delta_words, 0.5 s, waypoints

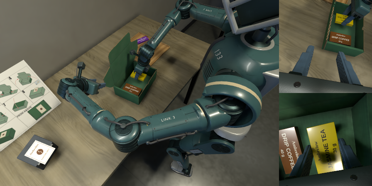R -23 802 711, -24 96 10, 43 1 90, 49. L -210 644 520, 32 68 66, 89 1 -45, 45. Base. Camera 863, -2 81 58, 100 2 0

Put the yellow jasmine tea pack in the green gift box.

R down 38 tipaway 0 open 13 L right 0 B500500500
